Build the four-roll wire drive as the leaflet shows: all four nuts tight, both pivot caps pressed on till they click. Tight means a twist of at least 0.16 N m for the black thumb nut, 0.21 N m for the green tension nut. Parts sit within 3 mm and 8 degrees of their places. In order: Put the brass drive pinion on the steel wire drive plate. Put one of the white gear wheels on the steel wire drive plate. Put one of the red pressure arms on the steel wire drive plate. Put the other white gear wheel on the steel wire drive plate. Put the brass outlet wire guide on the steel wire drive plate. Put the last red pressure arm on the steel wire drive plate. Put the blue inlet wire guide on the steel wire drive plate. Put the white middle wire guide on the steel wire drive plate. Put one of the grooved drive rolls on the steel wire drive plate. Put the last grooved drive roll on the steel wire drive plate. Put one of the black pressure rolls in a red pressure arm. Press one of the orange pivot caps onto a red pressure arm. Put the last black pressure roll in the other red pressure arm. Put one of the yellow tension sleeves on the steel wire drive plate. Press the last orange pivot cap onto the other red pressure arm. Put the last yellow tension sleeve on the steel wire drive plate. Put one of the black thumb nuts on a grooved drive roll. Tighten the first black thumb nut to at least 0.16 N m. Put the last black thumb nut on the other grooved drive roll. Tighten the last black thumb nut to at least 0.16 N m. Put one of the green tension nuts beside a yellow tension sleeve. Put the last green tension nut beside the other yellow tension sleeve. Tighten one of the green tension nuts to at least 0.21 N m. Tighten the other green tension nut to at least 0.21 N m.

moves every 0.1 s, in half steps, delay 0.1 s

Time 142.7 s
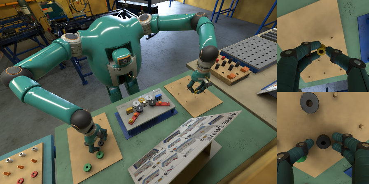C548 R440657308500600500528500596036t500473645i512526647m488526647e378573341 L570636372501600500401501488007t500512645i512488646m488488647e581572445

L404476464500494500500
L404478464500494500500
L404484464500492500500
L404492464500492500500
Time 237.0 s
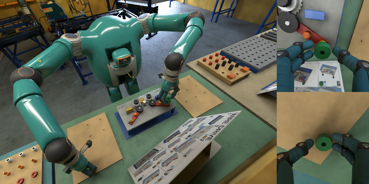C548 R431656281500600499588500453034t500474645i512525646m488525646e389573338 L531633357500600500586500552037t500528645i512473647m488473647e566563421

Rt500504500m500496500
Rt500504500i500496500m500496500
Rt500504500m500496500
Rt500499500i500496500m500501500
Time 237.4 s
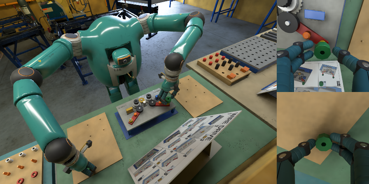C548 R431656281500600499588500453027t500478645i512521646m488521646e389572338 L531633357500600500586500552037t500528645i512473647m488473647e566563421

Rt500504499i500498500m500497499
Rt500515494i500490497m500488496
Rt500525489i500483493m500481493
hold
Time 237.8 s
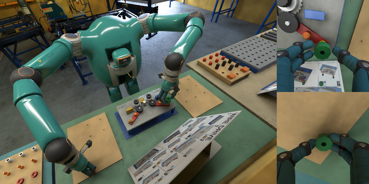C548 R431656281500600499588500453024t500479645i512520646m488520646e389572338 L531633357500600500586500552037t500528645i512473647m488473647e566563421

Ri500482493m500481493
Rt500523490m500480493
Ri500481493
Rt500524489m500480492
Ri500480492m500479492
hold
Rt500525488
hold
R500496500
R500476500e500482502
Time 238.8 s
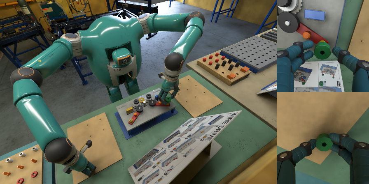C548 R431656281500600499588500453022t500481644i512520646m488520646e389572338 L531633357500600500586500552037t500528645i512473647m488473647e566563421

R504452502500496500500e496468504
R517432515500476500500e492460506
R529430531500452500500e490458508
R546438542500430500500e494462508
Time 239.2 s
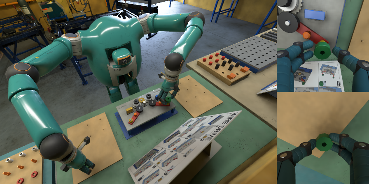C548 R432647283500600500592500460022t500481644i512520646m488520646e388567339 L531634357500600500586500552037t500528645i512473647m488473647e566564421

R554460552502418500500e502476506
R558470556502412500500e506482504
R558466556502410500500e508480504
R558468558502410500500e514484501
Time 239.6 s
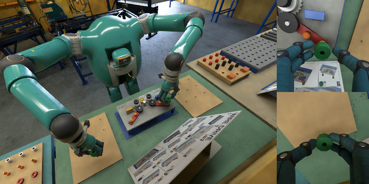C548 R443636293500600499599500517022t500481644i512520646m488520646e388560341 L531633357500600500586500552037t500528645i512473647m488473647e566563421

R558468556502410500500e516486501
R558464556500408498500e520484503 L500496500
R558470558502410500500e524490501
R558470558502410500500e528490501
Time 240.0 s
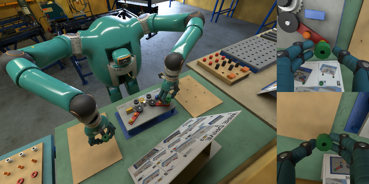C548 R456630305500600500566500575022t500481644i512520646m488520646e392557341 L531633357500600500586500552037t500528645i512473647m488473647e566563421

R558480558502410500500e534494499
R560482556500410498500e536498499
R560492560500410500500e540500498
R560502560502412500500e546506498
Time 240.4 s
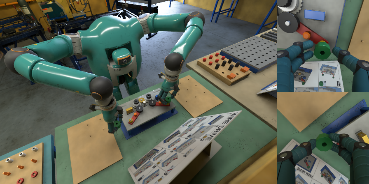C548 R469624318500600500504500600022t500481644i512520646m488520646e398555341 L531633357500600500586500552037t500528645i512473647m488473647e566563421

R556512556502418500500e544510498
R538526537500446498500
R517538517500474498500
R504526504
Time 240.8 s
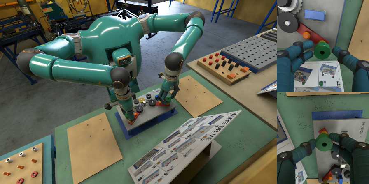C548 R480627329500600500450500587022t500481644i512520646m488520646e407557340 L531633357500600500586500552037t500528645i512473647m488473647e566563421

hold
Rt500524489i500479492m500478491
hold
R500500500
R500506500
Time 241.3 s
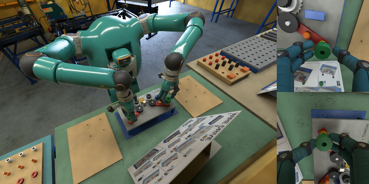C548 R481630329501600500447500585022t500481644i512519646m488520646e408559340 L531633357500600500586500552037t500528645i512473647m488473647e566563421

R502512500
R502514500
R500512500
R500508500
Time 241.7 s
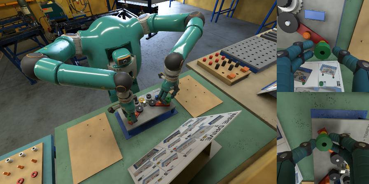C548 R481632329500600500447500585022t500481644i512519646m488520646e408560340 L531633357500600500586500552037t500528645i512473647m488473647e566564421

hold
hold
Lt500496500i500505500m500505500
Lt500495500m500506500
Li500505500m500506500
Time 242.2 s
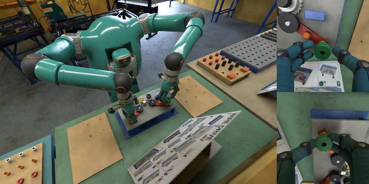C548 R481633329500600500447500585022t500481644i512519646m488519646e408561340 L531633357500600500586500552036t500527645i512474647m488474647e566564421

Lt500495500i500506500m500506499
Lt500500501i500505500m500506499
Lt500501500i500506500m500501500
R500504500500508500500 L502500500500508500500t500494498i500504498m500505498
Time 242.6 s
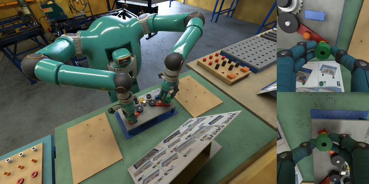C548 R481633329500600500447500585022t500481644i512519646m488519646e408561340 L531633357500600500586500552026t500523646i512481647m488479647e566564421

R500504500500546500500 L504500500500546500500t500482494i500511496m500513496
R498504500498588500500e502488504 L504500498500588502500t500477491i500515494m500517494
R498504500498608500500 L504500498500610502500t500480492
R498504500500612500500e504484506 L502500496500614500500t500478490i500517493m500519493
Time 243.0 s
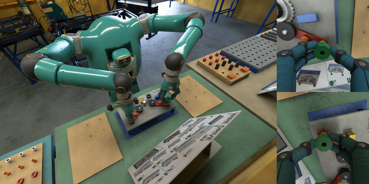C548 R480633329501600500478500597022t500481644i512519646m488519646e408560340 L532633357500600500598500520022t500521645i512482647m488480647e566565421

R498504500500612500500 L500500496500614500500t500476489i500519492m500521492
R498504500500614502500 L500500496500614500500t500474488i500521491m500523491
R500504500500614502500e506484504 L498500498500616500500t500473487i500522491m500524490
R500504500500612500500 L498500498500616500500
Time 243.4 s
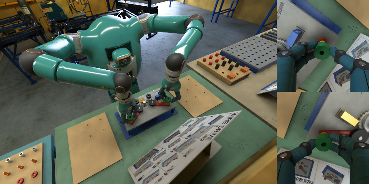C548 R480633329501600500557500582022t500481644i512519646m488519646e408557341 L532634356499600500580501440022t500520645i512482646m488481647e566567421

R500504500498612500500e506482506 L498498498500614500500
R500504500498612502500 L498498498500614500500
R500504500500612502500e510482508 L496500500500614500500
R500504500500612500500 L496500500500614500500
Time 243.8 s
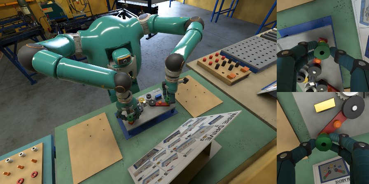C548 R480633330500600499599500513021t500480644i512519646m488519646e410553342 L532634356500600500507500400021t500520645i512482646m488481647e567569421

R500504500498612500500 L496500500500614500500
R500504500498612502500e512480510 L496500502500614500500
R500504500500614502500 L498500502500616500500
R500504500500612500500e514480511 L498500502502616502500
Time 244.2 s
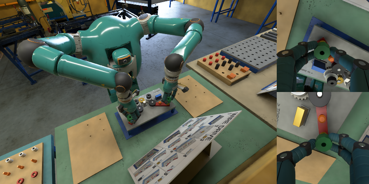C548 R480633330500600499583500444021t500480644i512519646m488519646e412549344 L531634356500600500438500421021t500520645i512482646m488481647e567571421

R500504498500612500500 L498500504502614500500
R500504498500614502500 L498500504500614500500
R500504498500614502500e518480511 L500500504500616500500
R500504498498612502500 L500500504502616500500e502498502
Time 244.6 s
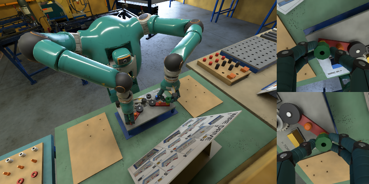C548 R481633330500600500503500400021t500480645i512519646m488519646e414545346 L531634356500600500400501506021t500520645i512482646m488481647e567572421

R500504498498612500500 L502500504502614500500
R500504498500612500500 L502500504502614500500
R500504498500612500500e519480515 L502500504500614500500
R500504496500604502500 L504500502500614500500
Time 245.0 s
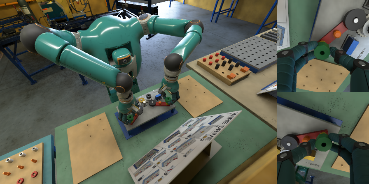C548 R481633330500600500428500430021t500480645i512519645m488519646e418541349 L531634357500600500439500579021t500520645i512482646m488481647e567573421

R498504498500566502500 L504500502502614500500
L504500502502606500500
R498504498500504500500 L504500500500566500500
L502500500500524500500
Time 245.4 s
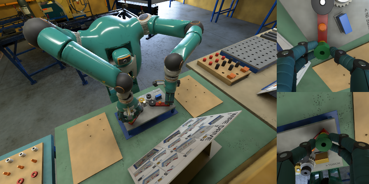C548 R481633330500600501404500474021t500480645i512519645m488519646e420538351 L531634357500600500517500599021t500520645i512482646m488481647e568574421

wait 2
R498502498t500519492i500485494m500484494 L502498500t500479491i500517493m500518493
Rt500507498i500495499m500495499 Lt500493497i500506498m500506498
Rt500499500i500501500m500501500 Lt500501500i500499500m500499500
R500502498500492500500t500498500i500502500m500502500 L502498500500492500500t500502500i500498500m500498500
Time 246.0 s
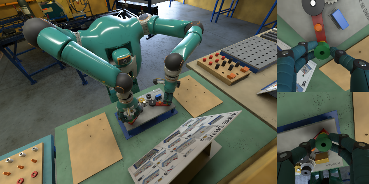C548 R481633330500600501403500474022t500479645i512519646m488519646e420538351 L531634357500600500527500596022t500521645i512482646m488480647e568574421

R500500500500450500500t500498500i500503500m500503500 L502498500500452500500t500503500i500497500m500497500
R502498502500406500500t500498500i500503500m500503500e488514488 L500500500500410500500t500504500i500497500m500497500
R500498504500388500500 L500502500500388500500t500504500i500495500m500496500
R500498504502384500500 L498502500500384500500t500502500m500497500e496490498
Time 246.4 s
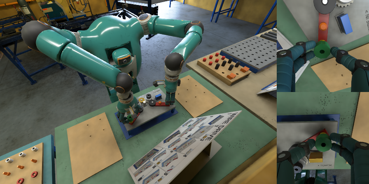C548 R481633330500600500418500442029t500476645i512522646m488522646e419539350 L531633357500600500493500600030t500524645i512478647m488477647e568574421

R500500502502382500500i500501500 L498500498500382500500
R500500500502384500500t500499500i500501500m500501500e485520487 L498498498500384500500
R498504500502384500500 L498504500500384500500
R498500500500384498500t500499500i500501500m500501500e486518489 L500502498500384500500
